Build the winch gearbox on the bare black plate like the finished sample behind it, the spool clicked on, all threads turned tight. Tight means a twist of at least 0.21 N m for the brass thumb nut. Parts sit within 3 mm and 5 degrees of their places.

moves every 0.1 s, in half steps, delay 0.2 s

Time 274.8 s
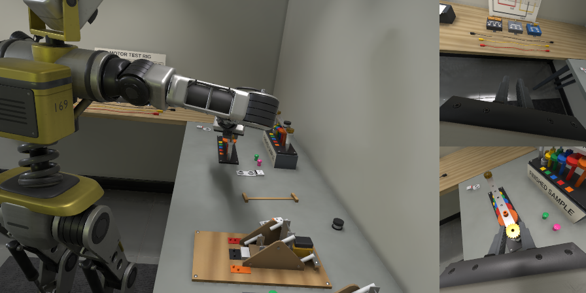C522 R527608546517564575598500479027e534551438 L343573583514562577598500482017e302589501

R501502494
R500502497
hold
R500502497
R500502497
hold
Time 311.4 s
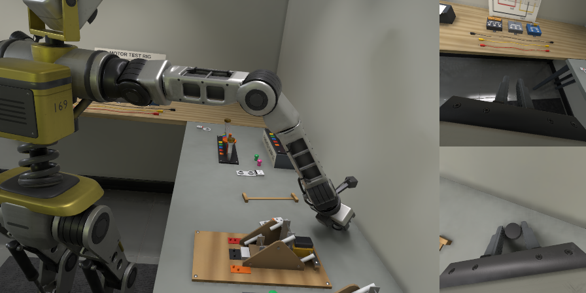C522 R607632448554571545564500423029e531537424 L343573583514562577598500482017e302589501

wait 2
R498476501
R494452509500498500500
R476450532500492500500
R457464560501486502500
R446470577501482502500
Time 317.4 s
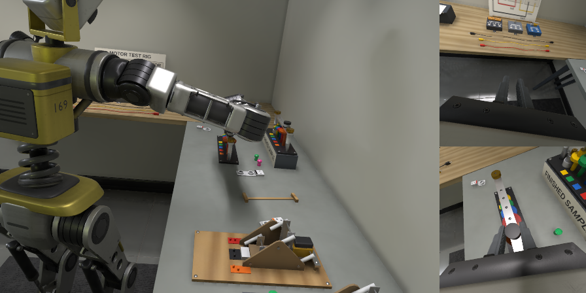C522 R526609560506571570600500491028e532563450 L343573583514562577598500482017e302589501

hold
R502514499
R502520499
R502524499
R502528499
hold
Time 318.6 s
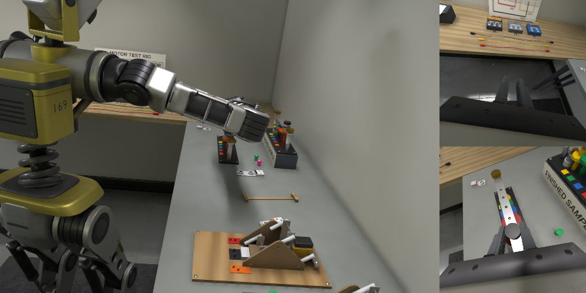C522 R526610560506570571600500492028e532564450 L343573583514562577598500482017e302590501

R500486500
R500484500
R502490499
hold
hold
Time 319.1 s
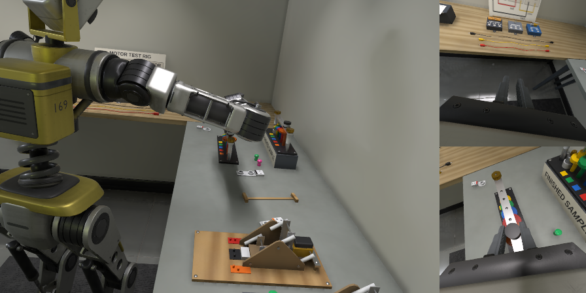C522 R526608560506571570600500491028e532563450 L343573583514562577598500482017e302589501

R500502500
R499510498
R499516498
R502514499
R502508499
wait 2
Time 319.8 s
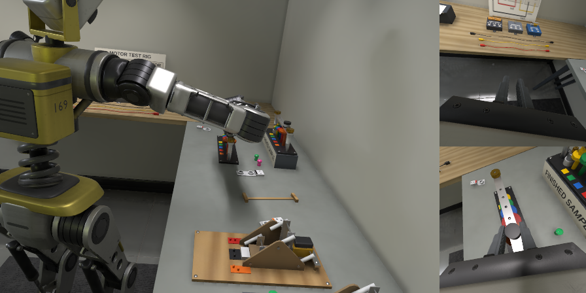C522 R526610560506571570600500491028e532564450 L343573583514562577598500482017e302589501

R499504498498500501510
R499504498498500501509
R500502500
hold
hold
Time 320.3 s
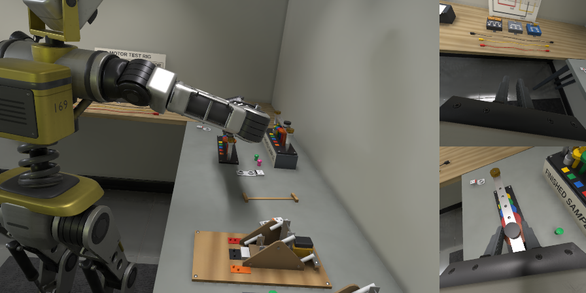C522 R526611560506571570600501491037e532564450 L343573583514562577598500482017e302589501

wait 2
R498482484500500500523
R496464466
R487450458
R478442459
R470434457
R464424457
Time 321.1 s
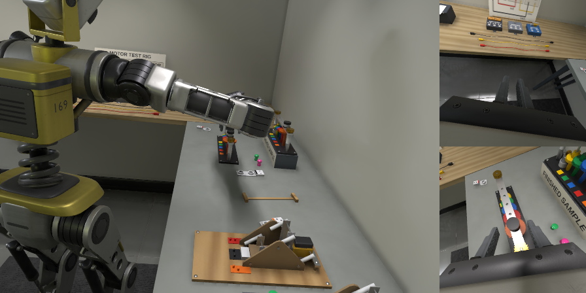C522 R525604554506571570600500491060e534558445 L343573583514562577598500482017e302589501

R463422455
R466426455
R473442465
R481460477
R490480490
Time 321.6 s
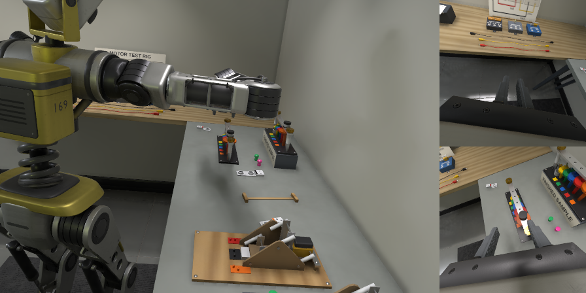C522 R516584542506571570600500491060e534542434 L343573583514562577598500482017e302589501

hold
R501500502
hold
R500500500
hold
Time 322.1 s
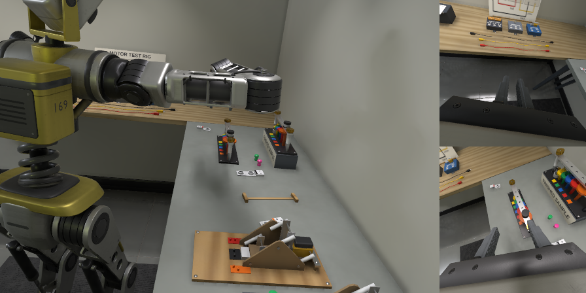C522 R513578539506571570600501491060e533539432 L343573583514562577598500482017e302589501

hold
hold
hold
hold
hold
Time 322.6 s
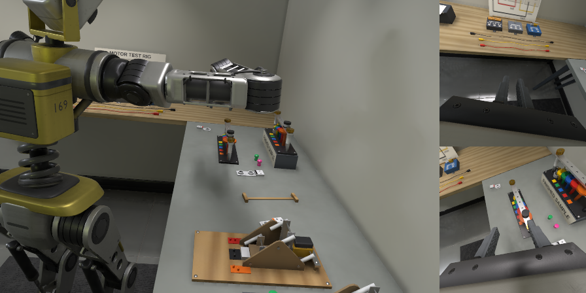C522 R513578539506571570600501491060e533539432 L343573583514562577598500482017e302589501

hold
hold
hold
hold
hold
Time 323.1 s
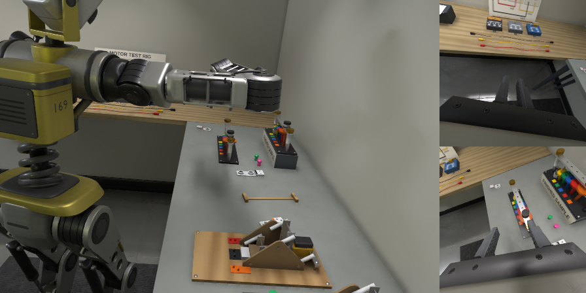C522 R513578539506571570600501491060e533539432 L343573583514562577598500482017e302589501

done
